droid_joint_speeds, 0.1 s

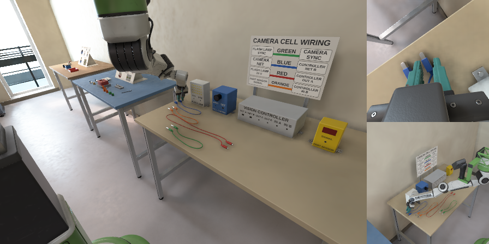R joints -45 66 56 9 -37 -50 -37, 893 463 27, 17 39 -91, 92 -40 0, 22. Torso joints 556. Base. Camera 47 -557 595, 55 66 -51, 73 -68 -8

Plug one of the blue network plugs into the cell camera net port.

[0.03, -0.24, -1.72, 0.25, 1.64, -0.11, 0.13, 1.00, 0.009, 0.000, 0.000, 0.00]
